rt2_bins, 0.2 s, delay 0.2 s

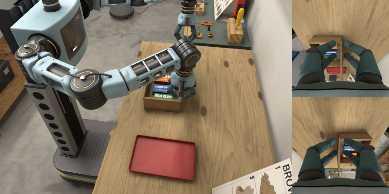R 582 -163 1034, 0 21 -98, -100 -3 0, 16, tips 19 -17 130, 19 16 130, -19 16 130, -19 -16 130. L 573 187 1034, 1 -20 -98, 100 3 0, 17, tips 19 16 131, 19 -17 131, -19 -18 131, -19 17 131. Base. Camera 575 -799 1675, -14 67 -73, 98 18 -2

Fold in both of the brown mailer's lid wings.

0 128 128 128 128 128 128 244 128 132 127 128 125 128 128 124 128 128 130 129 128 127 128 128 128 128 247 128 126 128 128 130 128 128 130 128 128 125 128 128 128 128
